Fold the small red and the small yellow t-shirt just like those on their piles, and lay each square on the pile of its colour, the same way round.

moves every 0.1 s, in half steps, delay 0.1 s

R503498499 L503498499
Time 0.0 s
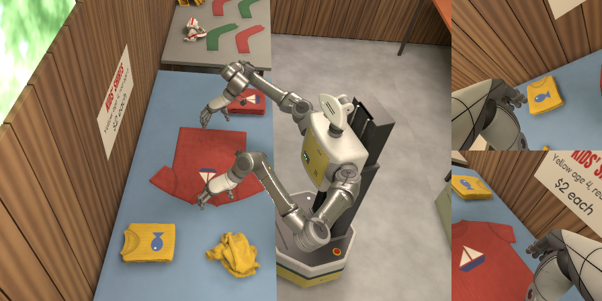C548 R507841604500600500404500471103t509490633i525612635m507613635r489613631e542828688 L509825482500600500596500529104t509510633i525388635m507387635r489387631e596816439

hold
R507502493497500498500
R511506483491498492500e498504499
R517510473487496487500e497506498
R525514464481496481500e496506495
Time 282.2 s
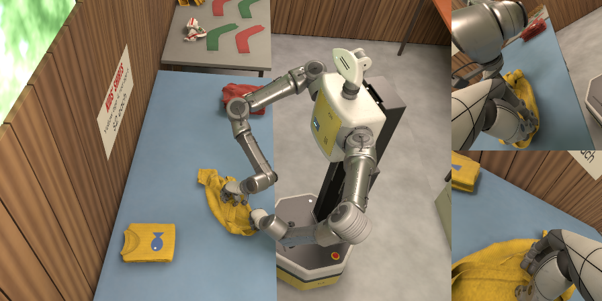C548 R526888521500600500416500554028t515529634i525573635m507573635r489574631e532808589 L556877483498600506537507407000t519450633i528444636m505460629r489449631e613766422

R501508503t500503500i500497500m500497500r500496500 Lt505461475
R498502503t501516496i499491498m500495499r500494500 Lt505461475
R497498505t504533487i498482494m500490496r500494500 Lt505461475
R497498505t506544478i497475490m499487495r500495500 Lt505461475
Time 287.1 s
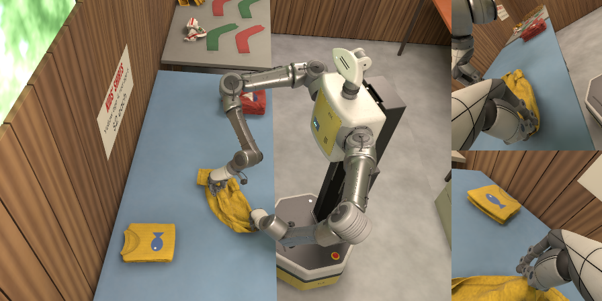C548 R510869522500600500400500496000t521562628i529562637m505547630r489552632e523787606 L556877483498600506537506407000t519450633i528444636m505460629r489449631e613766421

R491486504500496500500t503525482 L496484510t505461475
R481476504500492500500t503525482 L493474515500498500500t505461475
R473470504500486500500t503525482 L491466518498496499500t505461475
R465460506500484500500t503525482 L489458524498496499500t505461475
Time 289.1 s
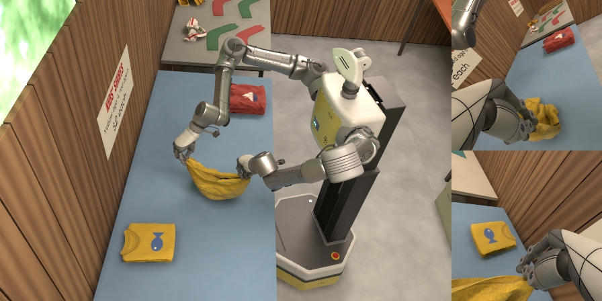C548 R475824532500600500418500443000t521562628i529562637m505546630r489552632e524756631 L540826517500600501550501413000t519450633i528444636m505460629r489449631e600720448

R481456530500488500500t503525482 L490452548500498500500t505461475
R483458530500490500500t503525482e508478517 L492452547500498500500t505461475
R483458530500490500500t503525482e508478517 L492452547500496500500t505461475
R486462529500492500500t503525482e506484516 L493456545t505461475
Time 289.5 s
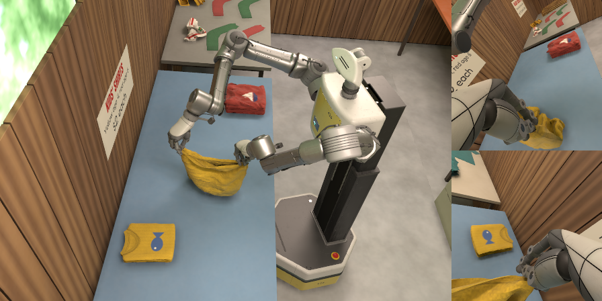C548 R470815539500600500423500436000t521562628i529562637m505546630r489552632e526751637 L538816527500600501552500414000t519450633i528444636m505460629r489449631e599712458

R490468527500494500500t503525482e506488513 L494464539499498502500t505461475
R493476522500496500500t503525482 L496474528t505461475
R496480514502496501500t503525482 L498480522500500500500t505461475
R500488507t503525482 L501486513t505461475
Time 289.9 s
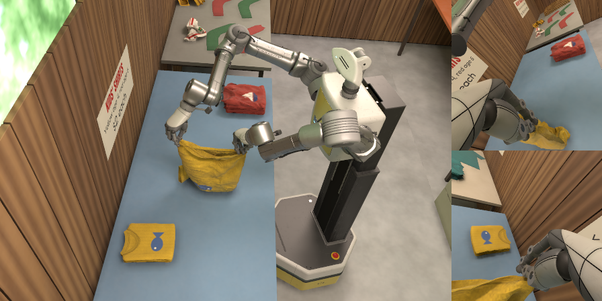C548 R468809543500600500425500433000t521562628i529562637m505546630r489552632e527748640 L536810534500600500553500415000t519450633i528444636m505460629r489449631e599706465

R501494503500500500500t503525482 L502494504t505461475
Rt503525482 Lt505461475
R503500499t503525482 Lt505461475
Rt503525482 Lt505461475
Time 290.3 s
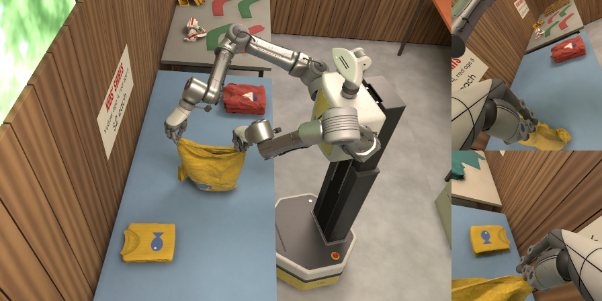C548 R468809544500600500425500433000t521562628i529562637m505546630r489552632e527748640 L536809535500600500552500415000t519450633i528444636m505460629r489449631e599706465

Rt503525482 Lt505461475
Rt503525482 Lt505461475
R504498500t503525482 L504498500t505461475
Rt503525482 Lt505461475
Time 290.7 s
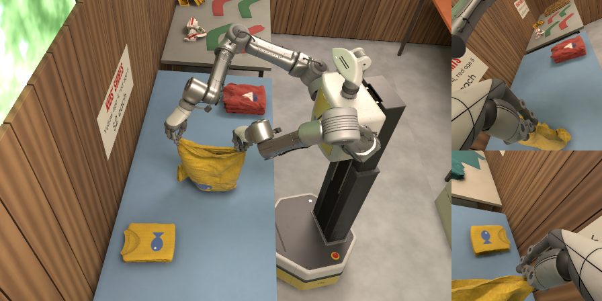C548 R468809544500600500425500433000t521562628i529562637m505546630r489552632e527748640 L536809535500600500552500415000t519450633i528444636m505460629r489449631e599706465

Rt503525482 Lt505461475
Rt503525482 Lt505461475
Rt503525482 Lt505461475
Rt503525482 Lt505461475
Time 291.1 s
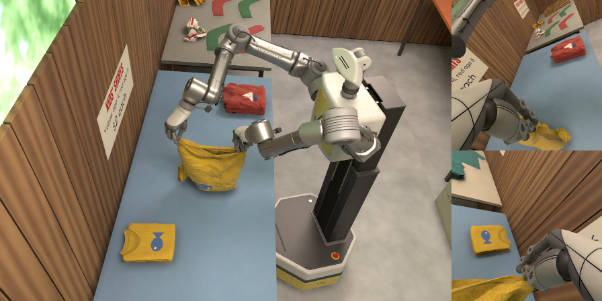C548 R468809543500600500425500433000t521562628i529562637m505546630r489552632e527748640 L536809535500600500552500415000t519450633i528444636m505460629r489449631e599706465

Rt503525482 Lt505461475
Rt503525482 Lt505461475
Rt503525482 Lt505461475
R502490504t503525482 L502492504t505461475e495500504
R501482510500498500500t503525482 L504484509t505461475e498494511
R501470517t503525482 L504472519498500499500t505461475e503484521
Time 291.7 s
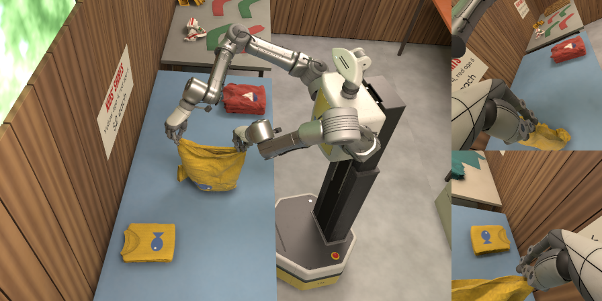C548 R468809544500600500425500433000t521562628i529562637m505546630r489552632e527748640 L536809535500600500553500415000t519450633i528444636m505460629r489449631e600706465

R500460526499496502500t503525482 L504460527t505461475e507478530
R500450533t503525482 L503450535t505461475e511470538
R499442539500496500500t503525482 L504444543t505461475e514468545
R499440542t503525482 L504442545t505461475e517468548
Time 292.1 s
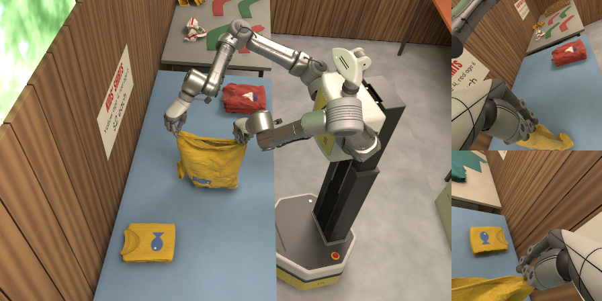C548 R467799550500600499427499431000t521562628i529562637m505546630r489552632e530743647 L537799541500600499552499415000t519450633i528444636m505460629r489449631e604698474

R498442544500496500500t503525482 L503442547t505461475e515470550
R499444547500494500500t503525482 L502446549t505461475
R499446547t503525482 L503448552t505461475e509480541
R498448551503496499500t503525482 L504448553t505461475e504488531
